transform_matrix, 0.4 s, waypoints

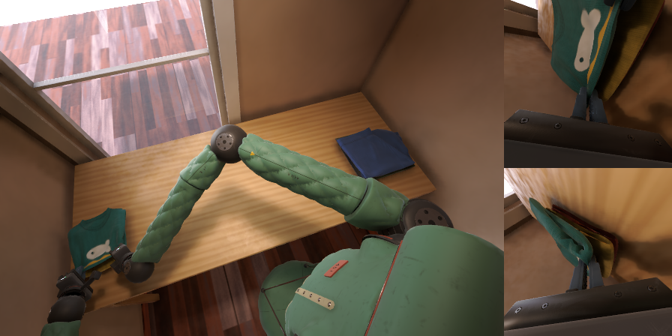R 748 425 72, 75 31 -58, -65 18 -74, 6. L 789 548 69, 73 -10 -67, -65 18 -74, 7. Base. Camera 284 154 1001, 33 -34 -88, -72 -69 0
right matrix: 0.127 -0.648 0.751 0.748 -0.932 0.182 0.314 0.425 -0.340 -0.739 -0.581 0.072; gripper: 0.006
left matrix: -0.196 -0.651 0.733 0.789 -0.978 0.183 -0.099 0.548 -0.070 -0.736 -0.673 0.069; gripper: 0.007
base: 0.000 0.000 0.000

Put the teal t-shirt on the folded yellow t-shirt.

right matrix: 0.127 -0.646 0.753 0.742 -0.932 0.181 0.313 0.427 -0.338 -0.742 -0.579 0.061; gripper: 0.007
left matrix: -0.197 -0.648 0.736 0.784 -0.978 0.182 -0.101 0.550 -0.069 -0.740 -0.670 0.059; gripper: 0.006
